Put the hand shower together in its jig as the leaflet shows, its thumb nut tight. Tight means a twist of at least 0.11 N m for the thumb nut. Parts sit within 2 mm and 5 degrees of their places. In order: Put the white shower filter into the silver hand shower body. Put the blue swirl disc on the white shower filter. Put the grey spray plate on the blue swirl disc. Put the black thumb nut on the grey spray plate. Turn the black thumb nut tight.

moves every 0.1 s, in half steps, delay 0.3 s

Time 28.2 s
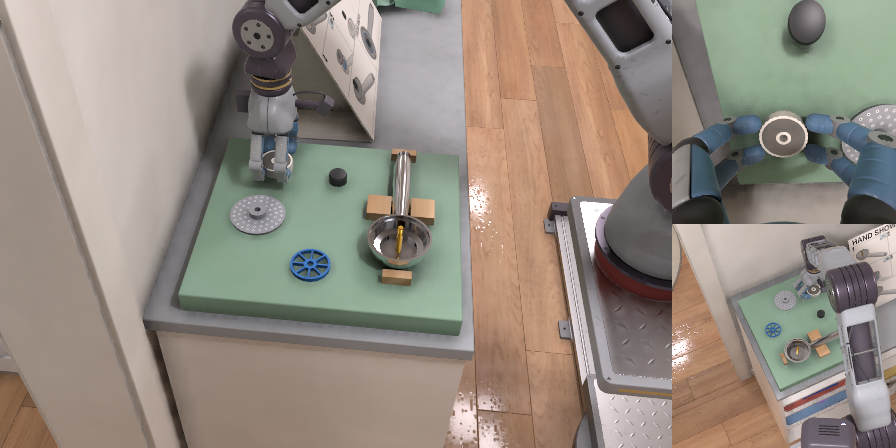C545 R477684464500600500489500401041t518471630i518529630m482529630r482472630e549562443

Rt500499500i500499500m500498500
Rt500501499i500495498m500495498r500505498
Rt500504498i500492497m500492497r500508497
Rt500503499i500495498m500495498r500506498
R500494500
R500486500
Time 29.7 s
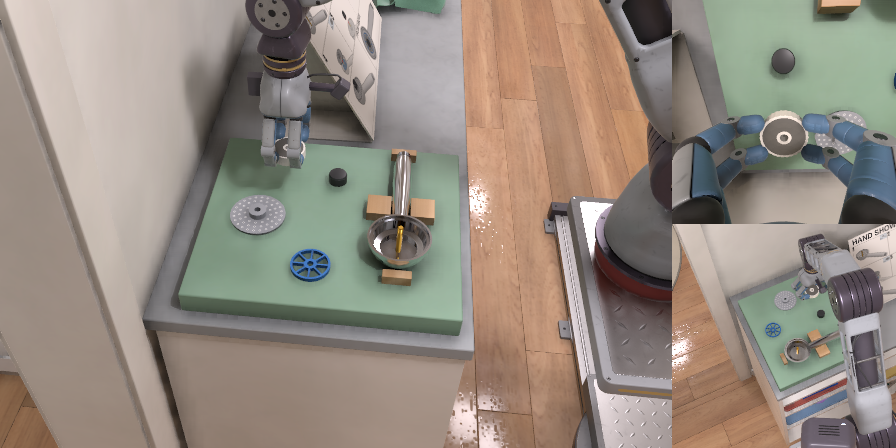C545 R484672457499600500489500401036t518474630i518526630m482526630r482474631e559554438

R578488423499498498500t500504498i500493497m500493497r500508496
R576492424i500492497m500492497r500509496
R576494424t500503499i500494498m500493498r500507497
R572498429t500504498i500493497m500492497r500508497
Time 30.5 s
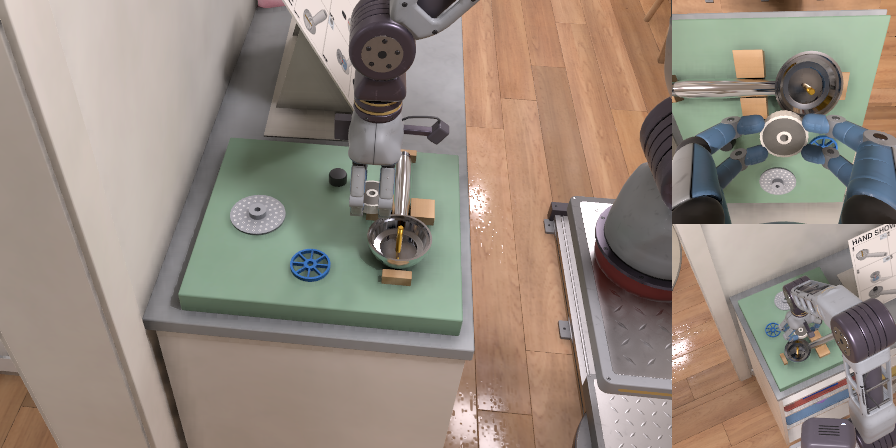C545 R514667427500600500490500401036t518474630i518526630m482526630r482474631e584540424

Rt500502499i500495498m500495498
hold
hold
R500502500
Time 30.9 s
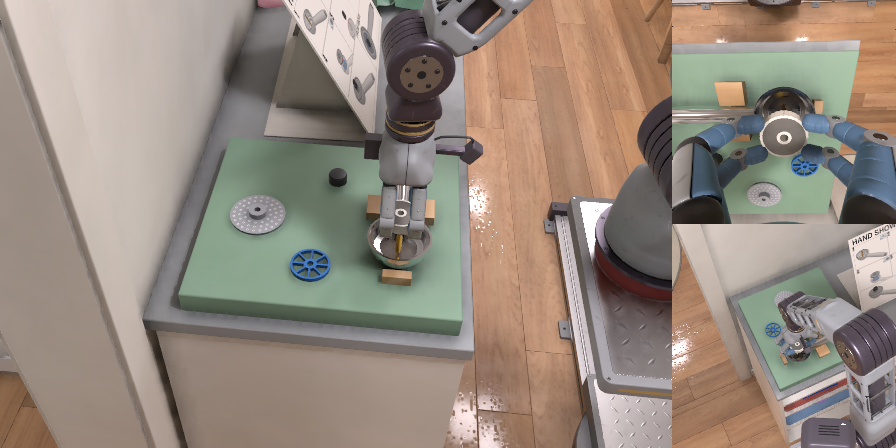C545 R522668419500600500490500401036t519474630i518526630m482526630r482474631e590539422

R502506499
R502508499
R503510501
R500512500
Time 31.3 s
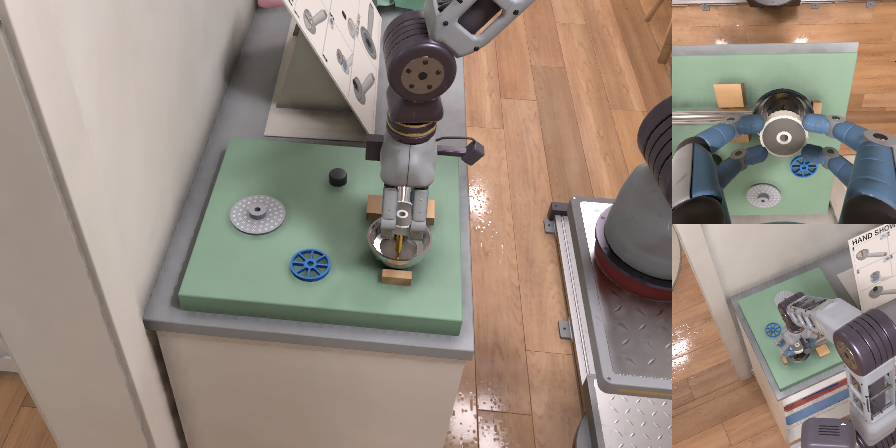C545 R522668419500600500490500401036t519474630i518526630m482526630r482474631e590539422

R500512500
R500512500
R500512500
R500514500
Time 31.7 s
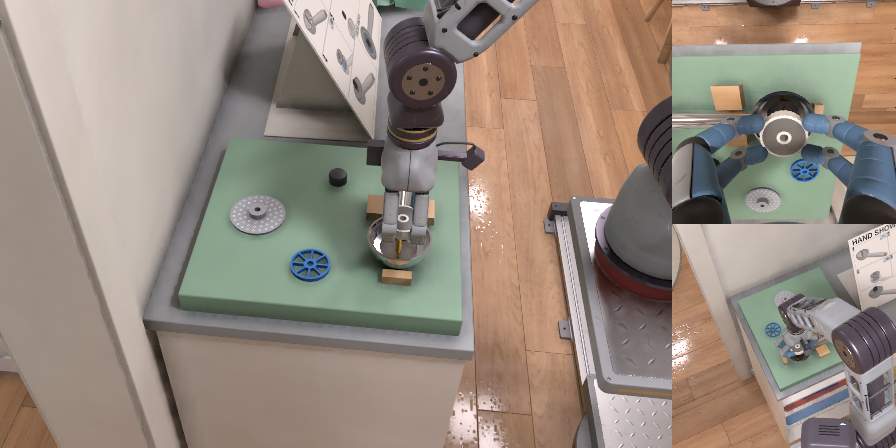C545 R523670418500600500490500401036t519474630i518526630m482526630r482474631e589539422

R502514499t500503499i500494498m500494498r500508497
R502510499t500504499i500493498m500493498r500509497
R502512499m500493497r500509496
R502512499t500504498
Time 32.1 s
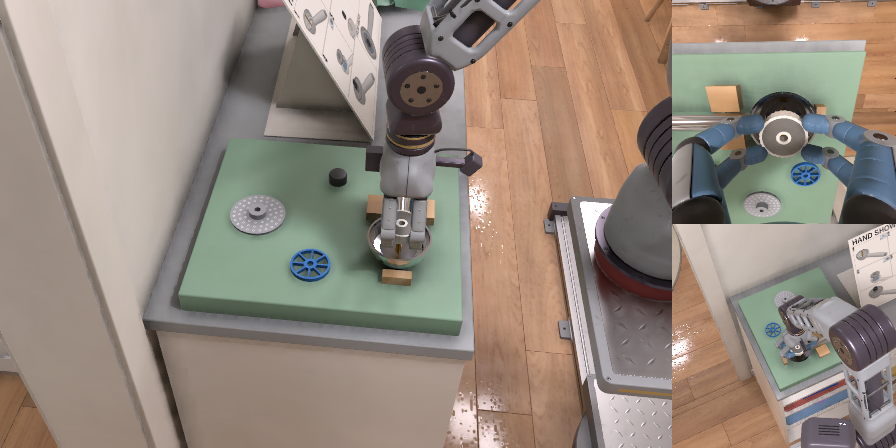C545 R522673419500600500490500401036t519473630i518526630m482526630r482474631e586540422

R502514499
R502512499i500493497
R500512500
R500512500
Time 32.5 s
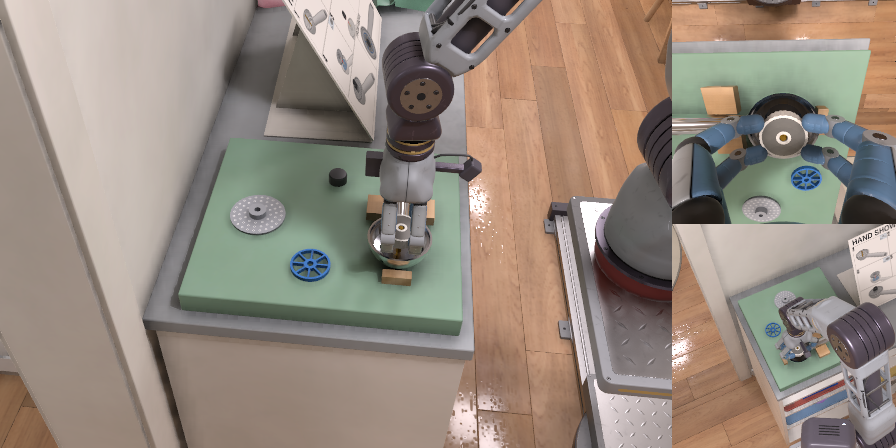C545 R522675419500600500490500401036t519473630i518526630m482526630r482474630e585540422

R500512500
R502510499t500503499i500496498m500496498r500507497
hold
Ri500495498m500495498
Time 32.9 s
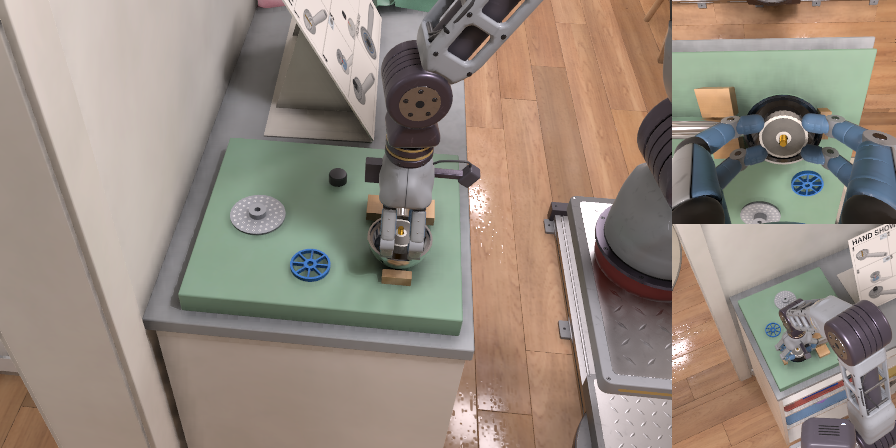C545 R522677419500600500490500401036t519473630i518526630m482526630r482474630e582541422

Ri500494498m500494498r500508497
Ri500495499m500495499r500507498
Rt500502499i500496499m500496499r500506498
Rt500501500i500499500m500499500r500502500
R500500500t500499500i500501500m500501500r500499500
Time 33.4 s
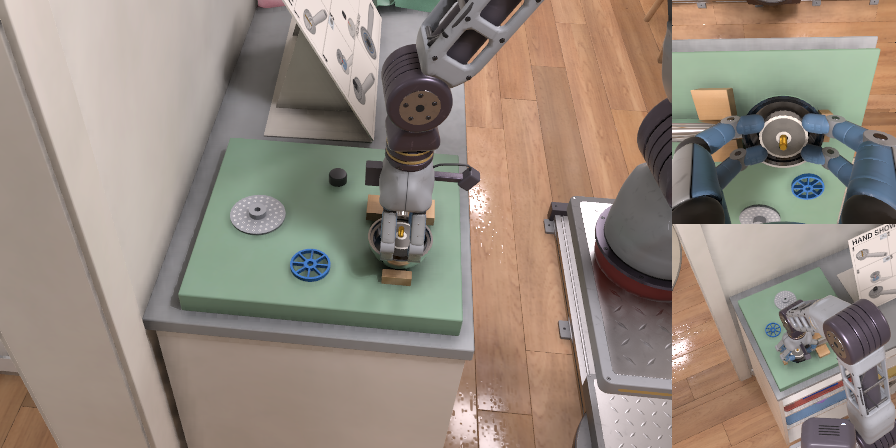C545 R523678418500600500490500401036t519473630i518526630m482526630r482474630e581541421

hold
Rt500498500i500502500m500501500r500499500
Rt500497500i500503500m500503500r500497500
Rt500495500i500505500m500505500r500495500
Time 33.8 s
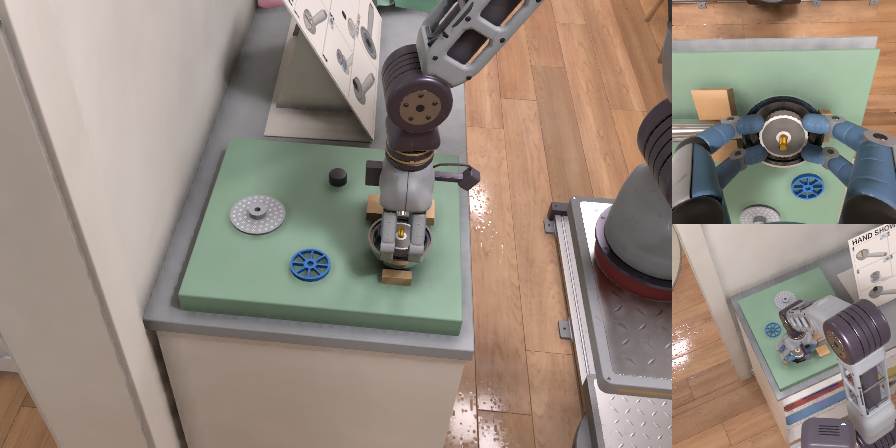C545 R523678418500600500490500401037t519473630i518526630m482526630r482473631e581541421

hold
Rt500498500
hold
R500498500i500502501
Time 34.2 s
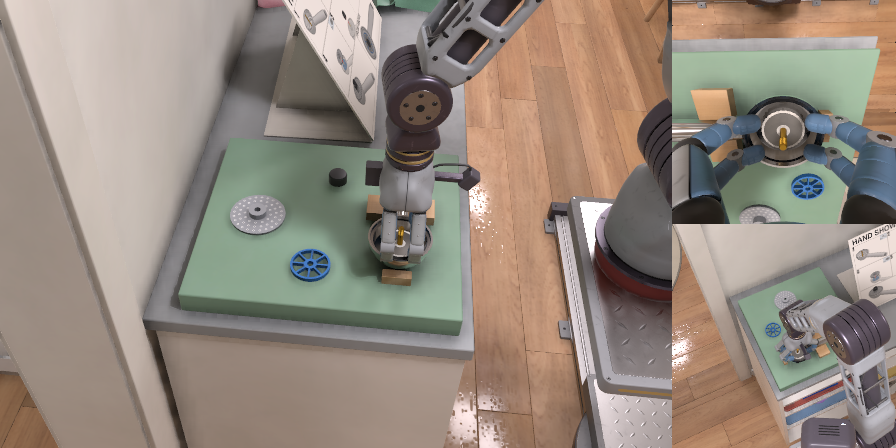C545 R523678418500600500490500401046t519468630i518530630m482530630r482469631e581541421

R500484500i500503501m500502501
R499468498t499500501
R494454499i500501500
R483450497
R456460492i500499500
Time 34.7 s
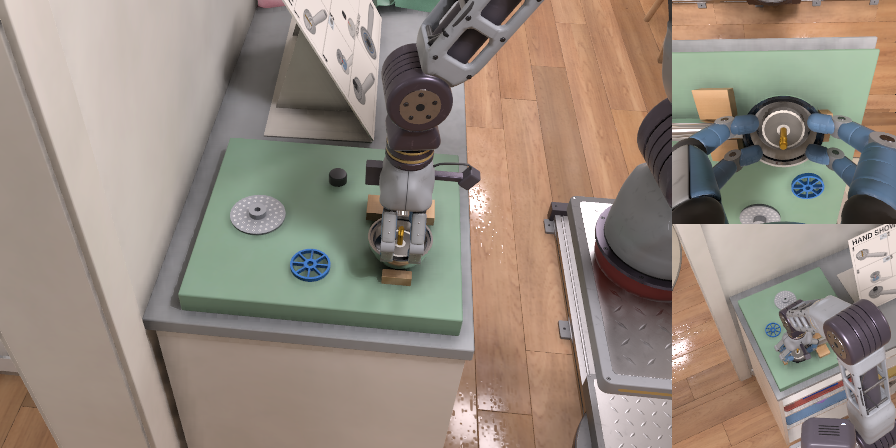C545 R523677418500600500490500401047t519468630i518532631m482531630r482468631e582541422

R425476483t501500500
R402496477
R395508477
R403528479
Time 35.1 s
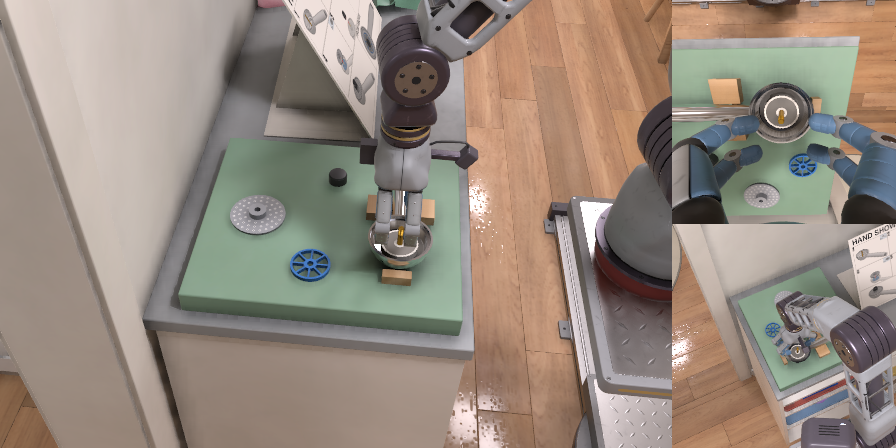C545 R517668417500600500490500401048t518468631i518532631m482532631r482468631e584540421

R421538484501500502500
R448540487
R469530494
R488518496
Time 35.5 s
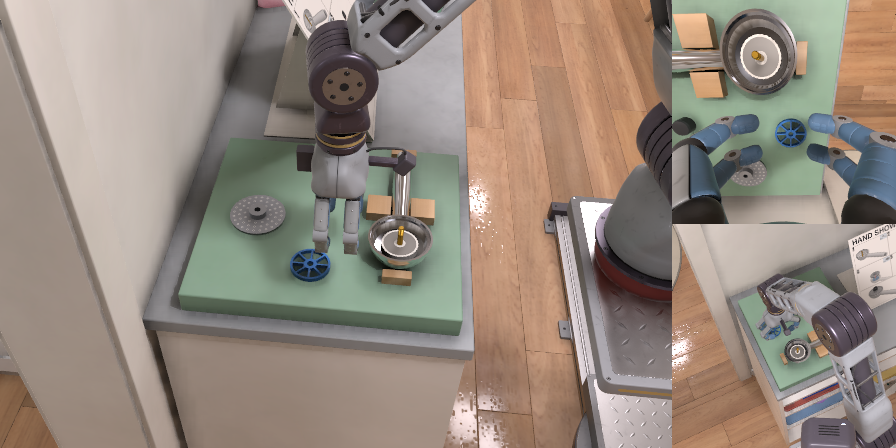C545 R497670413501600500490500401047t519468631i518532631m482532631r482468631e567547419

hold
hold
hold
R499512503
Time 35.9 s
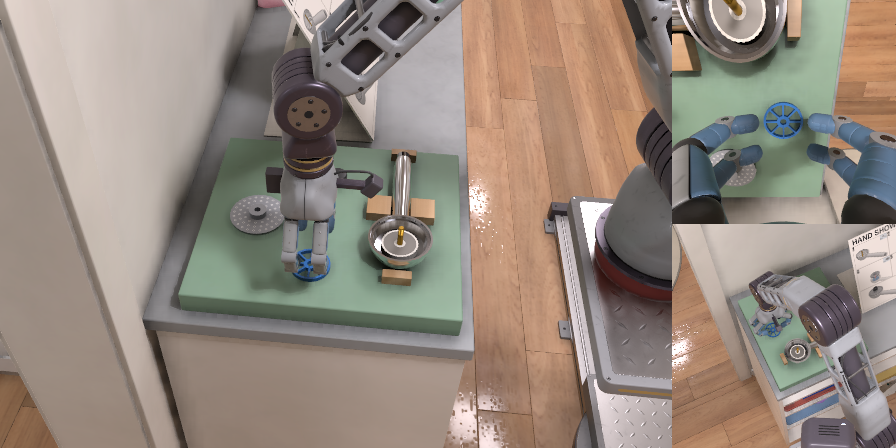C545 R492676411500600500490500401047t519468631i518532631m482532631r482468631e562550418

R499526503
R498540501
R500540500
R500534500
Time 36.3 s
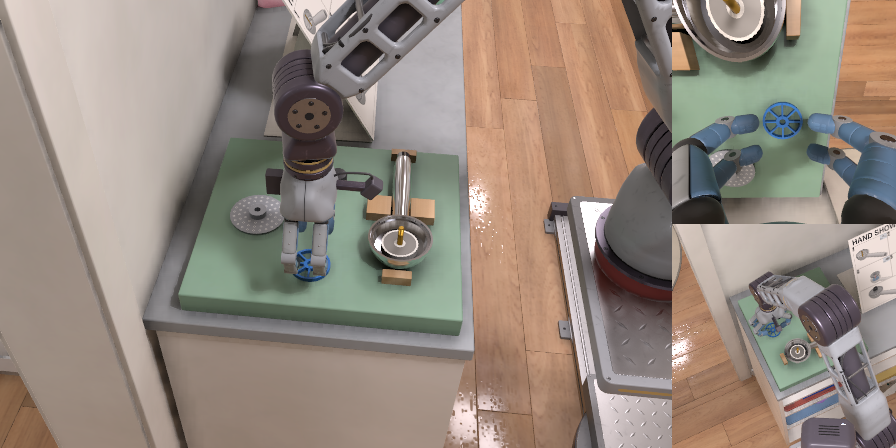C545 R492677412500600500490500401047t519468631i518532631m482532631r482468631e561551418

R501522502
R500512500
hold
hold
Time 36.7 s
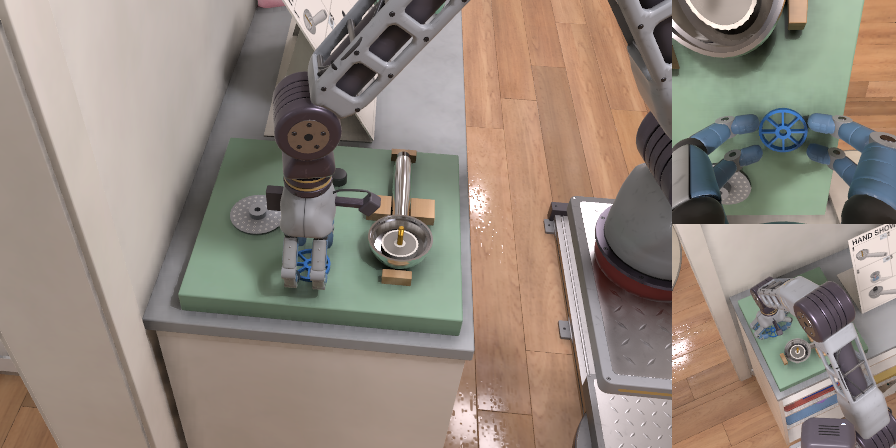C545 R491684412500600500490500401047t519468631i518532631m482532631r482468631e557554418

hold
Rt500501500i500499500m500498500r500502500
Rt500504500i500495500m500495500r500505500
hold
Ri500495500m500496500r500505500
Rt500505500i500495500m500495500r500505500
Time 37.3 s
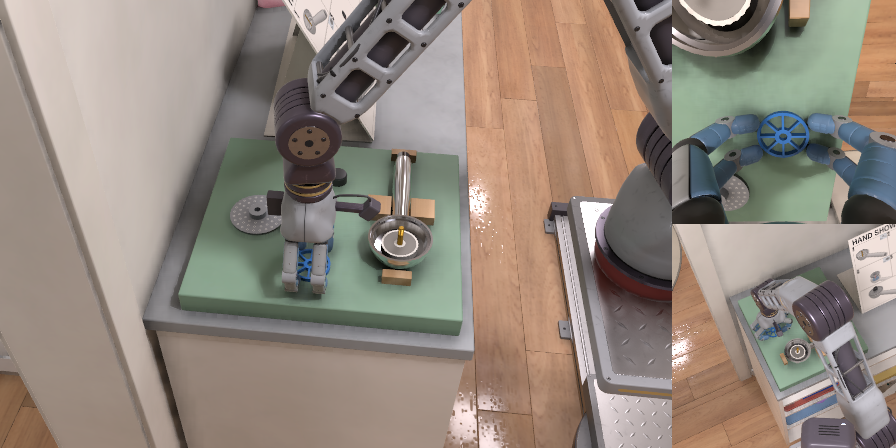C545 R491685412500600500490500401045t519469631i518531631m482531631r482470631e557554418

Rt500501499i500498499m500498499r500502499
Rt500503498i500495498m500495498r500505498
Rt500504498i500493497m500494497r500506497
R500500500
R500492500
R500480500
R503462501
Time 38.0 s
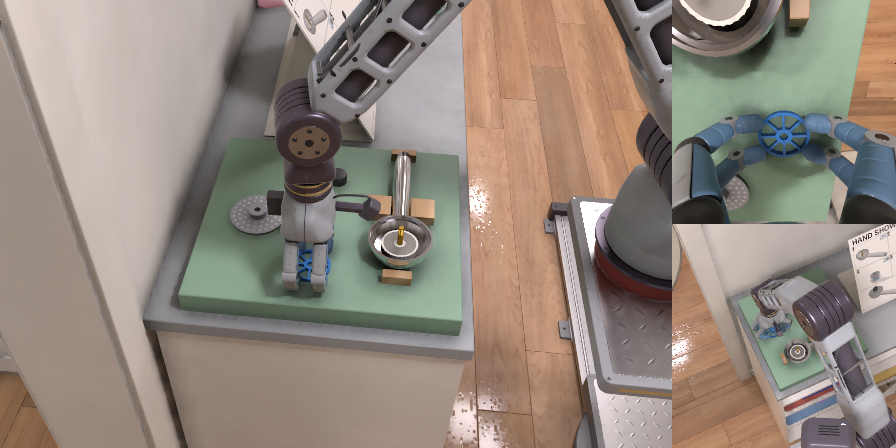C545 R491685412500600500490500401040t519472631i518528631m482528631r482472631e557554418

R506450501
R517442503
R529444507
R551458511
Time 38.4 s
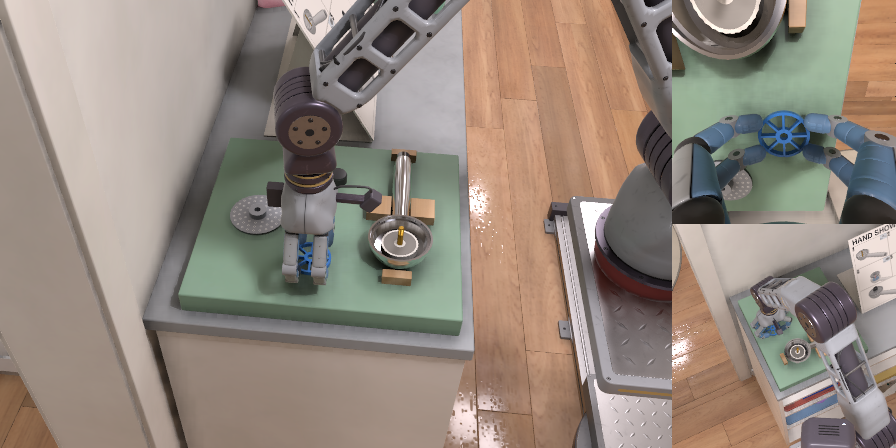C545 R492680412500600500490500401040t519472631i518528631m482528631r482472631e559552418

R568476514
R585488517
R591496520
R586500519
